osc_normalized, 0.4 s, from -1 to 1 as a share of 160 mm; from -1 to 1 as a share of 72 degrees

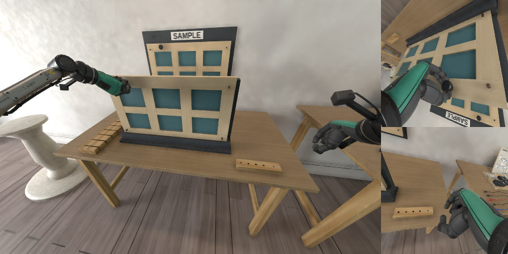R 532 -312 983, 17 27 -95, 88 -47 2, 8, tips 18 30 106, 18 63 108, 7 43 74, -10 40 66, -21 39 60. L 715 437 1121, 100 1 -2, 1 56 83, 23, tips 15 -27 124, 23 -66 126, 5 -64 125, -10 -42 56, -22 -41 51. Base. Head 10 24. Camera 167 15 1272, 82 16 -56, 17 -98 -3

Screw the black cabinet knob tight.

[0.000, 0.000, 0.000, 0.000, 0.000, 0.000, 0.82, 0.000, 0.000, 0.000, 0.000, 0.000, 0.000, 0.000, 0.000, 0.000, 0.000, 0.000, 0.000, 0.000, 0.000, 0.000, -0.001, 0.001, -0.004, 0.644, 0.004, -0.003, 0.83, 0.000, 0.000, 0.000, 0.000, 0.000, 0.000, 0.000, 0.000, 0.000, 0.000, 0.000, 0.000, 0.000, 0.000, 0.000, 0.000, 0.000, 0.000, 0.000, 0.000]
